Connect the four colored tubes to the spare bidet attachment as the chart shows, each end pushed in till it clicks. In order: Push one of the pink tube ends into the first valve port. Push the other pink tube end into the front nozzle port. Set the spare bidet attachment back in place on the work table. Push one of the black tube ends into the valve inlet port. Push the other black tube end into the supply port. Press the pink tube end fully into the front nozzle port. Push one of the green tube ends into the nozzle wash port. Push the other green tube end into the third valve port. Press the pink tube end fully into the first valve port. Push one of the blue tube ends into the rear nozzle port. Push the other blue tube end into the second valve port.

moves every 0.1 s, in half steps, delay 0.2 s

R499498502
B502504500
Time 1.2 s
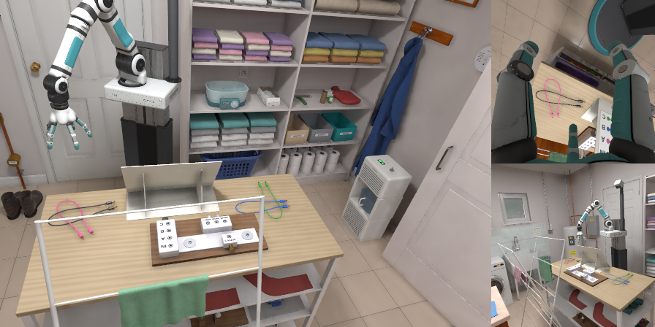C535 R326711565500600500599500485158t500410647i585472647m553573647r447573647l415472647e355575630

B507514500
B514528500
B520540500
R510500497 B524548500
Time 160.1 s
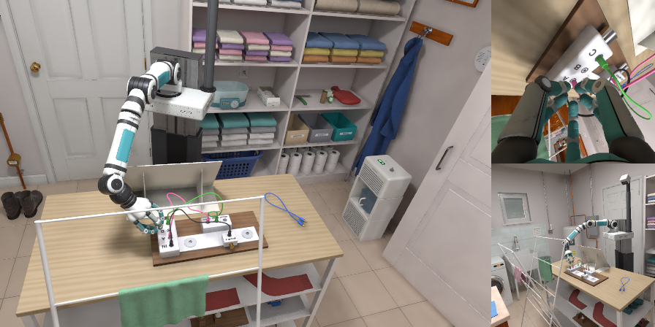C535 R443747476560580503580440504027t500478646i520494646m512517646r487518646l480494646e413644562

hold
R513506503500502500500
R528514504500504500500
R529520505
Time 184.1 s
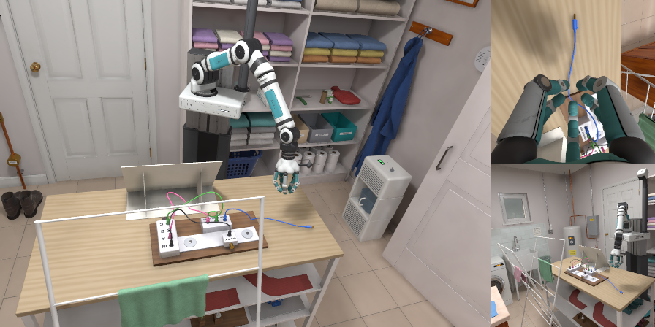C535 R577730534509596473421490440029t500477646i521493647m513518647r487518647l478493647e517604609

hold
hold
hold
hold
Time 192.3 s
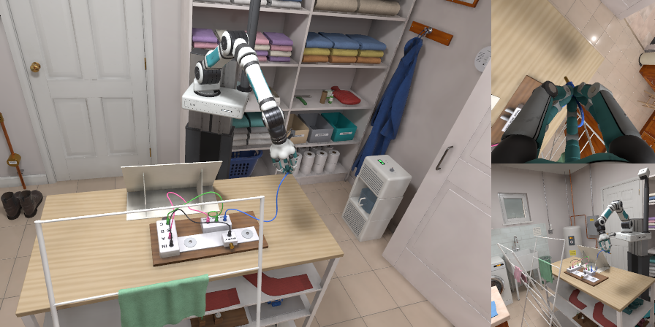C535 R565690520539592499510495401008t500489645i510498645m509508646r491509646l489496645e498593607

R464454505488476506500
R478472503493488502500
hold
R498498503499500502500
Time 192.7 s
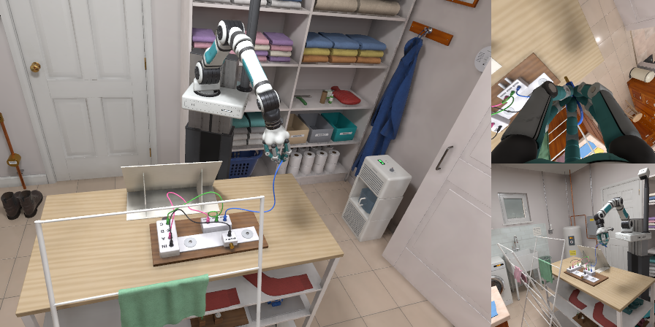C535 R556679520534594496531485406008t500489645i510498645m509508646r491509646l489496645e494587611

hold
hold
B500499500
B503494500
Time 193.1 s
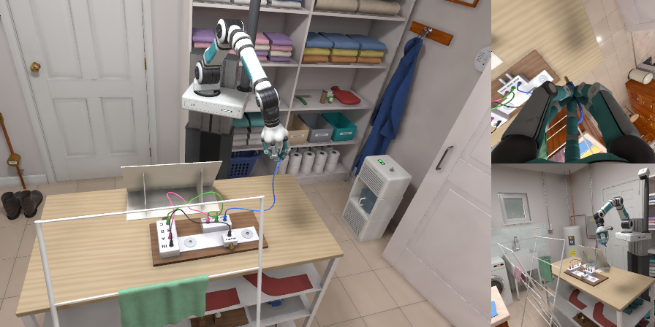C535 R556679520533594495532484407008t500489645i510498645m509508646r491509646l489496645e494587611

B508484500
B513472500
B518461500
B522453500
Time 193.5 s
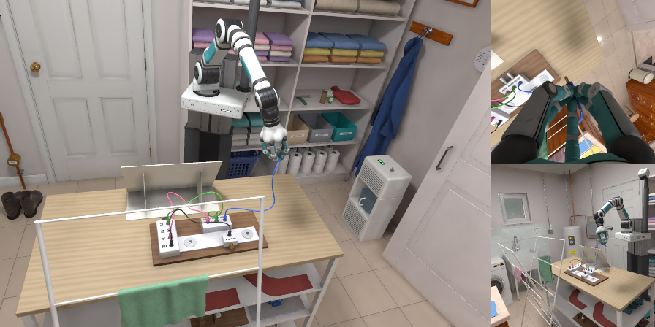C535 R550679519533594495532484407008t500489645i510498645m509508646r491509646l489496645e488587609

B525447500
B527443499
B528441499
B528442500
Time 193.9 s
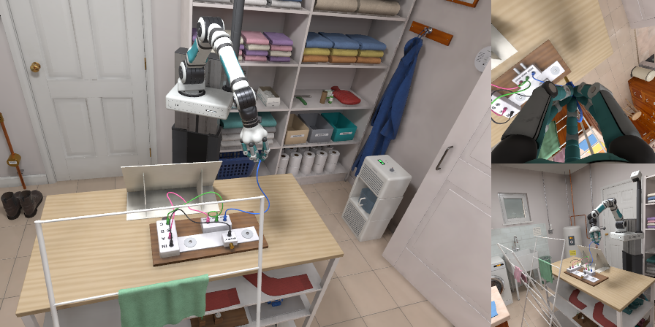C535 R529679512533594495532484406008t500489645i510498645m509508646r491509646l489496645e464587602

B526446500
B522452500
B518460499
B514470500
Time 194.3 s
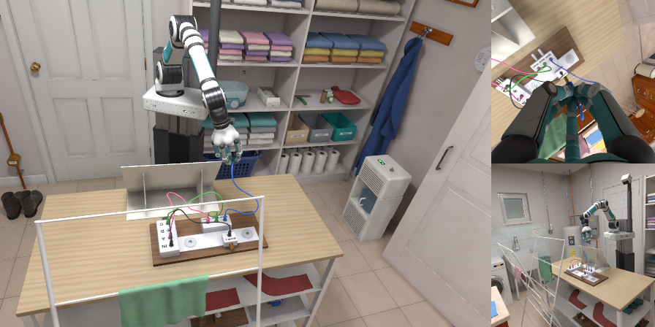C535 R501679504533594495532484406008t500489645i510498645m509508646r491509646l489496645e440587595

B509482500
hold
hold
hold
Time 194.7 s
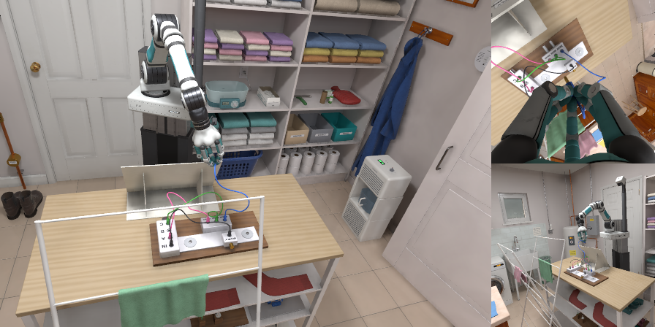C535 R491679501534594495532484406008t500489645i510498645m509508646r491509646l489496645e431587592

hold
hold
hold
hold
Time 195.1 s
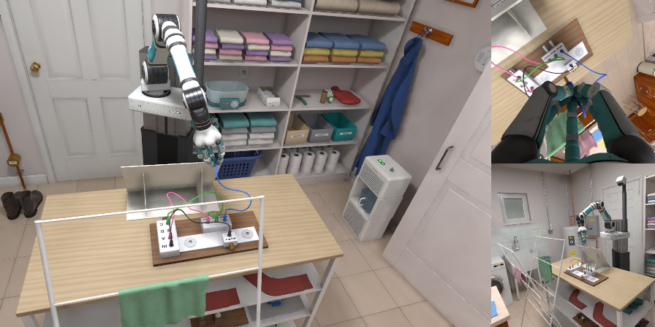C535 R493679501533594495532484406008t500489645i510498645m509508646r491509646l489496645e431587592

R500498503
hold
hold
hold
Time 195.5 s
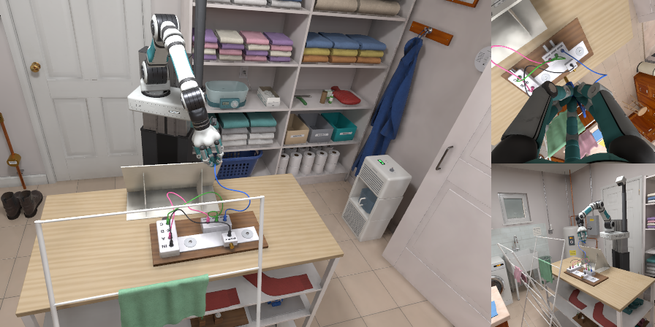C535 R492679501533594495532484406008t500489645i510498645m509508646r491509646l489496645e431587592

R481508495500494500500
R463518486500486497500
R446528479499478494500
R437534474498472493500
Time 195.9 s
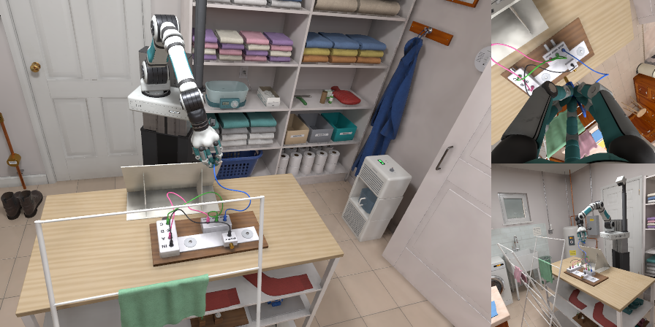C535 R487682499535594498538484409008t500489645i510498645m509508646r491509646l489496645e430588590

R428542470496466489500
R422544467493460487500
R417548467488456483500
R419548468486454479500
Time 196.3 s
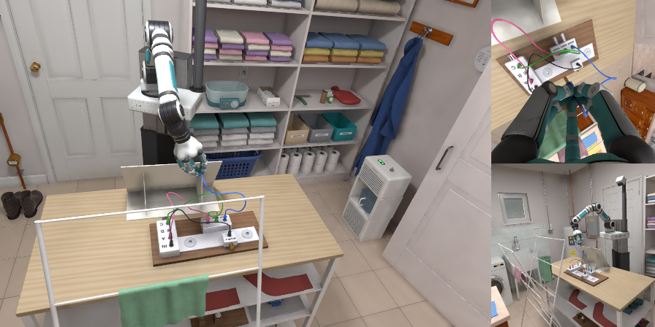C535 R474690493541591504556478420008t500489645i510498645m509508646r491509646l489496645e424594582

R420552473484454478500
R423552479480454477500
R426552481475456476500
R428554482474460475500
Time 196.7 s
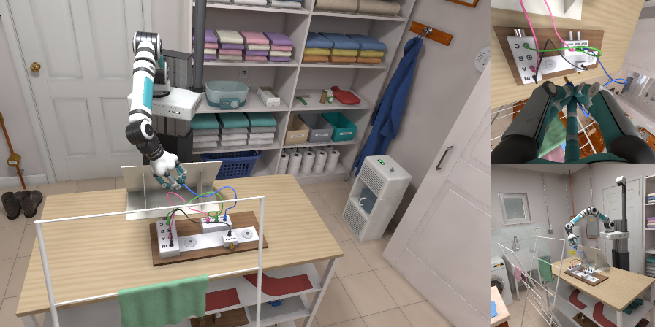C535 R458701486553584509574460446007t500489645i510498645m509508646r491508646l490497645e415604572

R435560486472462474500
R442568491471462472500
R451580495471464472500
R463588499471466472500
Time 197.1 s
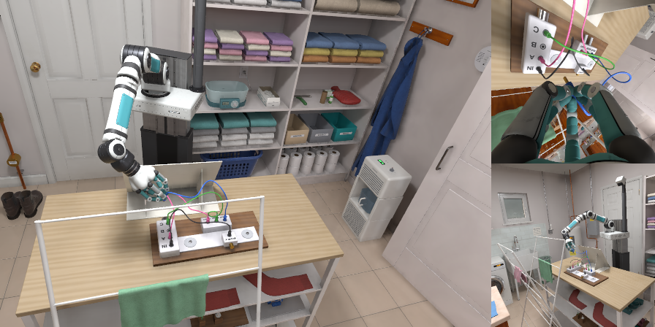C535 R445714483565575511575438479007t500489645i510498645m509508646r491508646l490496645e405616565

R475594503473472476500
R488594506476478482500
R505582509486488489500
R519566512
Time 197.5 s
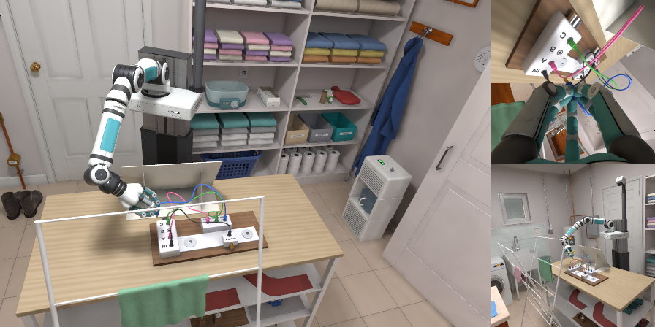C535 R439736483575564513564424509007t500489645i510498645m509508646r491508646l490496645e399635559

R530546513
R535532514
R533518510
R525512509
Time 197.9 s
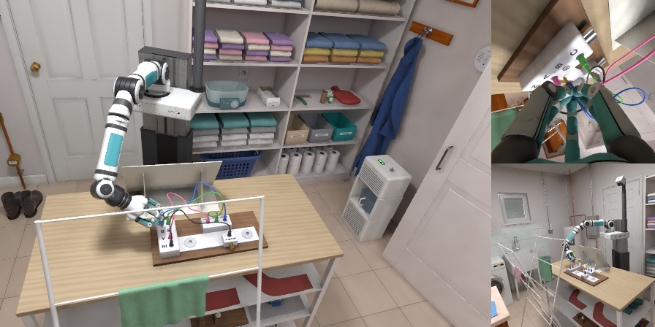C535 R446746485576564513563423510007t500489645i510497645m509508646r491508646l490497645e402642557

R512506507
R504500505
hold
hold
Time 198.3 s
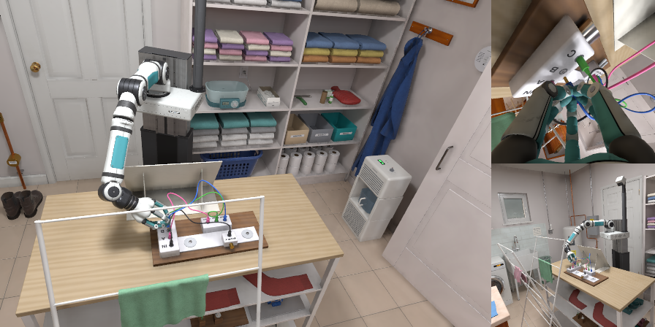C535 R449748485576564512563423510008t500489645i510496645m509508646r491508646l490498645e404643557

hold
R500504503502500494500
R502512504504500488500
R499514504503500490500
R498510503
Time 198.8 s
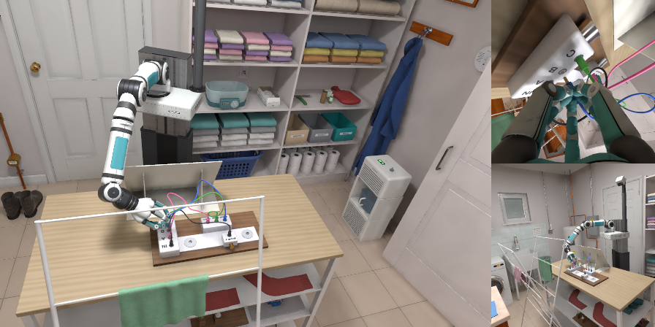C535 R450749486579560514559420508008t500489645i510496645m509508646r491508646l490498645e403646557

R499508502
R499510502
R499508502
R498508503
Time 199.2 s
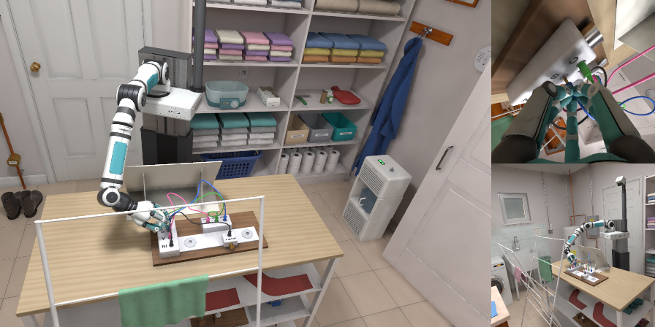C535 R450752486579559514559420509007t500489645i510497645m509508646r491508646l490498645e403650557

R498506503498500509500r506497497
R498502503497500520500r506496497
R500500503496500528500
R500500503496500528500
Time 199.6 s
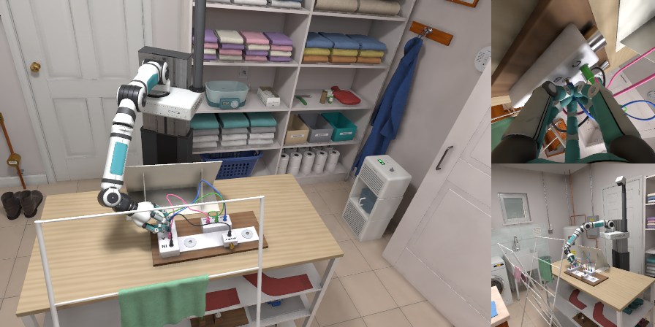C535 R449753486574566513566425510008t500489645i510497645m509509646r491509646l490497645e404648557

R500498503495498526500
R499500504495498526500m494495496
R499508504497500518500
R498518506
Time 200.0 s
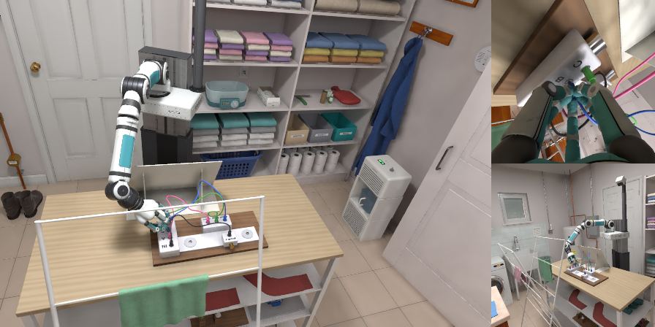C535 R449753486562578511577437512009t500489645i510497645m509510646r491510647l490497645e409639558

R497524508
R497526508
R498524506
hold
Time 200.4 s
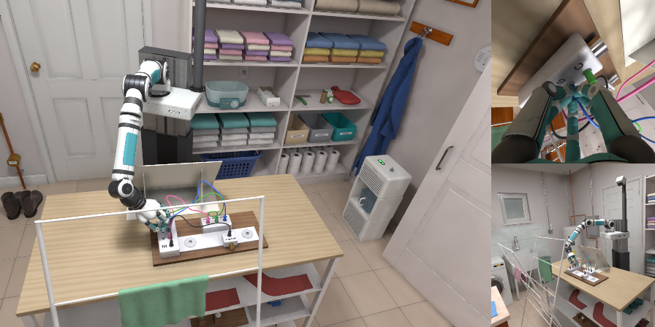C535 R449755486560579510578439512011t500489645i510498645m510511647r491511647l490498645e409640558

hold
R501508506
R502504504t500499500i499499499m495496497r504495497l501499499
R500504503t500492501i507497500m500503498r499502498l494497500
R498504503t500487502i513495502m504509500r495508500l487495502
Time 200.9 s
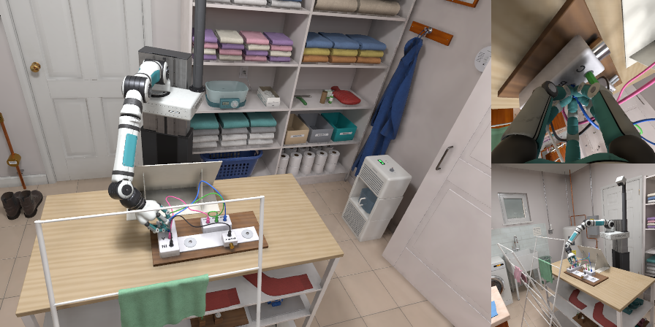C535 R449755485560579510578439512011t500489645i510497645m510511647r491511647l490497645e409640558

Rt500488501i513496502m504510500r494510500l487496502
R495500504m504509501r494509501
R493498502t500494502r496507501
R493498502t500494502m501501500r497506501
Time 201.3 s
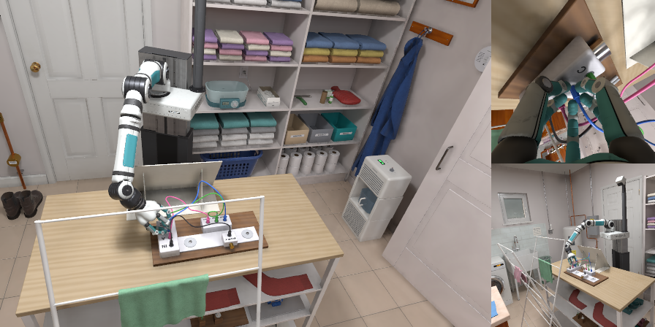C535 R449756485559580511579440512028t500480645i522493646m513519646r487518646l478493646e409640558

R494498501t500493503r498504501
R493498502t500493503
R494496501t500492503m500499500
R493496502t500492503r500501501
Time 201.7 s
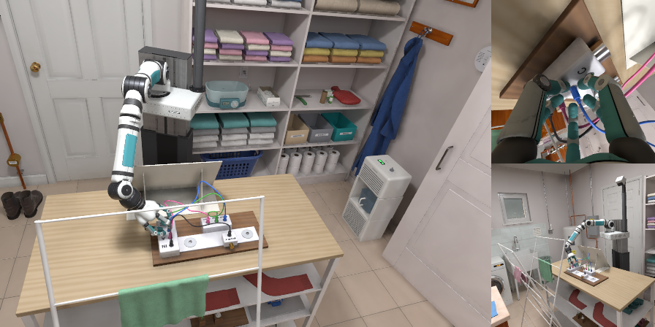C535 R447755485559580511579440512034t500478645i524492647m515521646r484522647l476492647e408640558

R486490499t500492503
R474482498t500492503r501500500
R461470495r501498500
R454460495t500497500i502499500m501502500r500499499l498499500
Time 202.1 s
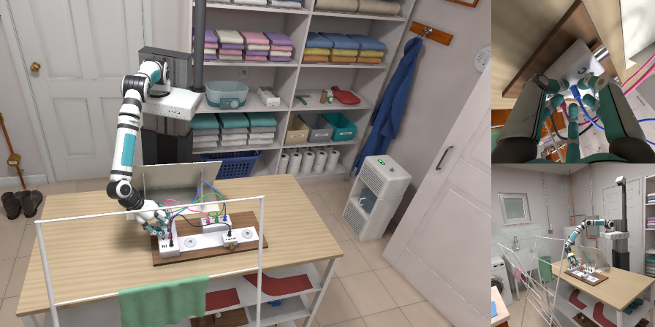C535 R445754485559580511579440512038t500473647i524492647m515520646r484523647l476492647e407639558

R446444491t500499499i505498500m503505501r498502500l495498500
R440434492t500496499i508497500m505507501r495506500l492497500
R442426491t500493499i510497500m506509500r494508500l490497500
R445426493t500491499i511496500m507509500r493509500l489497500
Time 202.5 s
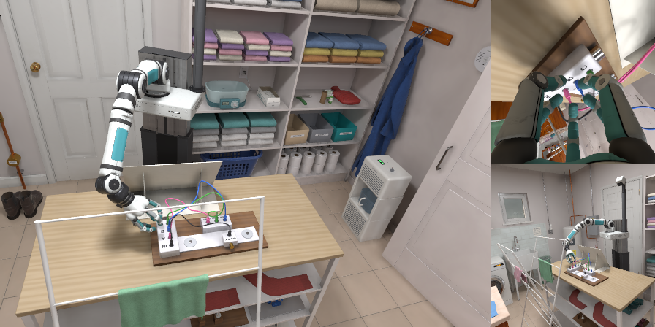C535 R435745483559580510579440512044t500468648i527491647m517523647r483524647l473491647e401633559

R450428492t500490500i511496500m507509500r493509500l489497500
R456434494t500493500
R464446495
R471458498l498499500
